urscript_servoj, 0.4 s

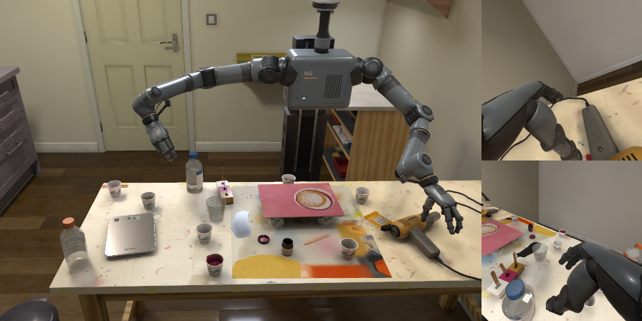R joints -31 76 35 74 120 -78 -35, 352 -643 975, -5 43 -90, 99 12 0, 70, tips 17 3 123, 27 90 124, 6 90 125, -13 40 66. L joints 35 48 -52 82 6 -54 86, 710 301 859, 27 4 -96, -87 -42 -26, 96, tips 17 13 122, 29 -105 124, 6 -107 124, -13 -40 66. Torso joints 677. Base. Camera 1731 -465 1683, -88 6 -48, 6 100 1
servoj([-0.5348, 1.3237, 0.6136, 1.2882, 2.0988, -1.3535, -0.6063]) # right
rq_move(69) # right
set_thumb([0.017, 0.003, 0.123]) # right
set_index([0.027, 0.090, 0.124]) # right
set_middle([0.006, 0.090, 0.125]) # right
set_ring([-0.013, 0.040, 0.066]) # right
servoj([0.6121, 0.8421, -0.9096, 1.4335, 0.1061, -0.9479, 1.4959]) # left
rq_move(0) # left
set_thumb([0.017, 0.013, 0.122]) # left
set_index([0.029, -0.105, 0.124]) # left
set_middle([0.006, -0.107, 0.124]) # left
set_ring([-0.013, -0.040, 0.066]) # left
set_torso([0.677])
set_base([0.000, 0.000, 0.0000])

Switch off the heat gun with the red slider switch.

servoj([-0.5357, 1.3240, 0.6151, 1.2883, 2.0993, -1.3544, -0.6058]) # right
rq_move(70) # right
servoj([0.6194, 0.8277, -0.9408, 1.3720, 0.0383, -0.8855, 1.5460]) # left
set_base([0.000, 0.000, -0.0001])
